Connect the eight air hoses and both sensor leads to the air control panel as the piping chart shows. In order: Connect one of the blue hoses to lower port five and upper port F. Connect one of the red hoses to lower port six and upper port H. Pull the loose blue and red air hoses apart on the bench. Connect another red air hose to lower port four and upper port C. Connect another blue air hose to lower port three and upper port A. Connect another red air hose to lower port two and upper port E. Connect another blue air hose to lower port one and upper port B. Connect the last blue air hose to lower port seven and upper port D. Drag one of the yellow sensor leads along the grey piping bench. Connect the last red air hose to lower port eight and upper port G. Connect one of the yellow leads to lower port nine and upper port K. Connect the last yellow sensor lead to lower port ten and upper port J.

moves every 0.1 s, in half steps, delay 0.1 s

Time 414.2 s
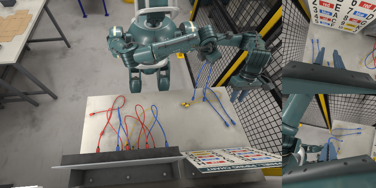C561 R578637373543587525550500413004e482612359 L607655325503594466400500491028e638633403

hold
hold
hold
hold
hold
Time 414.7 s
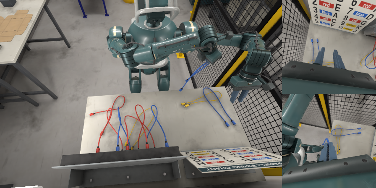C561 R578637373543587525550500413004e482612359 L607655325503594466400500491028e638633403

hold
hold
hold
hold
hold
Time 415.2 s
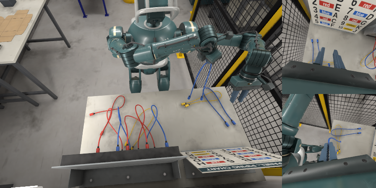C561 R578637373543587525550500413004e482612359 L607655325503594466400500491028e638633403

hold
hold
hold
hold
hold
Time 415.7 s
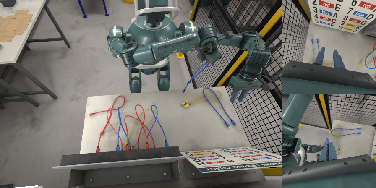C561 R578637373543587525550500413004e482612359 L607655325503594466400500491028e638633403

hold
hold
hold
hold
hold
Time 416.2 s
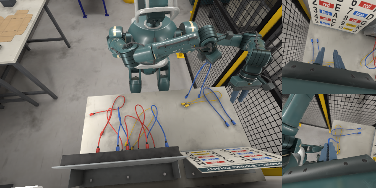C561 R578637373543587525550500413004e482612359 L607655325503594466400500491028e638633403

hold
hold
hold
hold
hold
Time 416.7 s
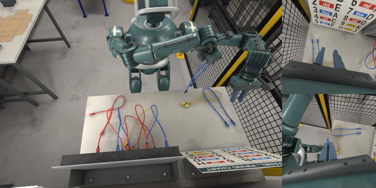C561 R578637373543587525550500413004e482612359 L607655325503594466400500491028e638633403

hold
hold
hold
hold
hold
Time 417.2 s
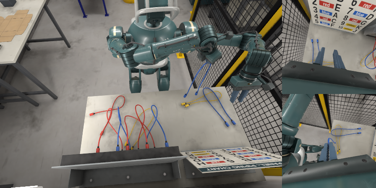C561 R578637373543587525550500413004e482612359 L607655325503594466400500491028e638633403

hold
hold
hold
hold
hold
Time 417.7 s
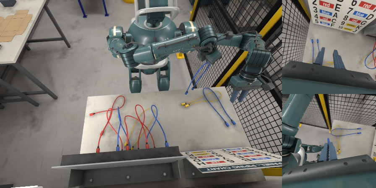C561 R578637373543587525550500413004e482612359 L607655325503594466400500491028e638633403

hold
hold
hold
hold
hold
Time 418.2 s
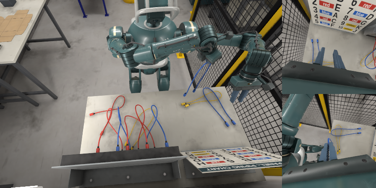C561 R578637373543587525550500413004e482612359 L607655325503594466400500491028e638633403

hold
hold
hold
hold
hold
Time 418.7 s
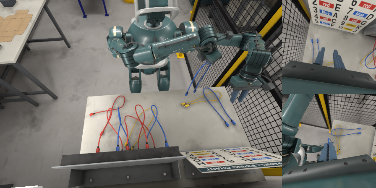C561 R578637373543587525550500413004e482612359 L607655325503594466400500491028e638633403

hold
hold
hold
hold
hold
